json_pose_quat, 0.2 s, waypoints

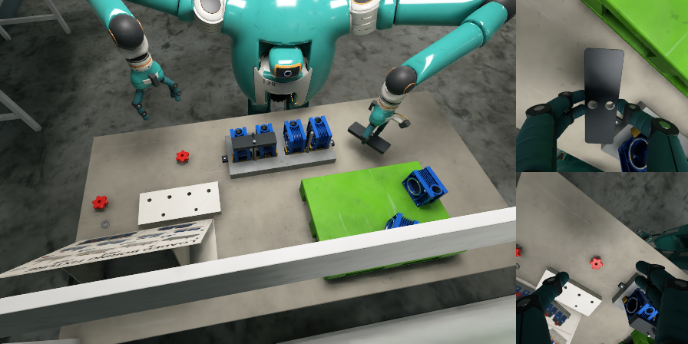R 308 -379 223, 0 0 -100, -77 64 0, 95, tips 0 -57 145, 12 56 147, -12 56 147. L 312 299 101, 0 0 -100, 73 -69 0, 39, tips 0 28 145, 12 -29 146, -12 -29 146. Base. Camera 882 -47 822, -50 -3 -87, -4 100 -1
{"right": {"position": [0.308, -0.379, 0.223], "rotation": [0.001, -0.422, 0.906, -0.002], "gripper": 0.095, "thumb": [0.000, -0.057, 0.145], "index": [0.012, 0.056, 0.147], "middle": [-0.012, 0.056, 0.147]}, "left": {"position": [0.312, 0.299, 0.101], "rotation": [0.001, 0.918, 0.396, 0.002], "gripper": 0.039, "thumb": [0.000, 0.028, 0.145], "index": [0.012, -0.029, 0.146], "middle": [-0.012, -0.029, 0.146]}, "base": [0.000, 0.000, 0.000]}

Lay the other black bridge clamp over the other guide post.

{"right": {"gripper": 0.096, "index": [0.012, 0.057, 0.147], "middle": [-0.012, 0.057, 0.147]}, "left": {"position": [0.313, 0.269, 0.135], "rotation": [0.001, 0.882, 0.471, 0.002], "gripper": 0.025, "thumb": [0.000, -0.006, 0.129], "index": [0.012, 0.000, 0.136], "middle": [-0.012, -0.001, 0.136]}}
